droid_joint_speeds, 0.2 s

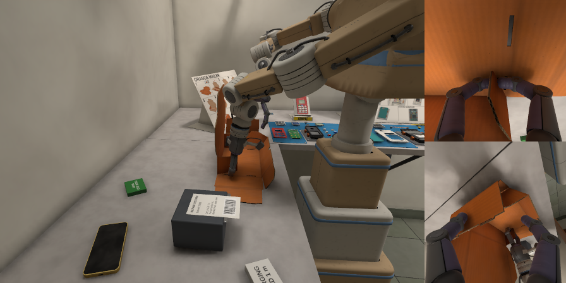R joints 69 43 -95 119 -54 -27 16, 335 -152 107, 20 36 -91, -75 66 9, 95, tips 0 -57 147, 0 54 147. L joints 59 1 -86 56 -64 -33 44, 420 77 -1, 16 -3 -99, 2 100 -3, 0, tips 0 10 127, 0 -4 128. Torso joints 593. Base. Camera 414 800 412, 9 -92 -38, -100 -9 -1

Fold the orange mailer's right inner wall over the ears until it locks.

[-0.03, -0.07, -0.06, 0.10, -0.02, -0.24, -0.06, 0.15, 0.000, -0.024, -0.001, 0.000, 0.014, 0.000, 0.00, 0.00, 0.00, 0.00, 0.00, 0.00, 0.00, 1.00, 0.000, 0.000, 0.000, 0.000, 0.000, 0.000, 0.000, 0.000, 0.000, 0.00]
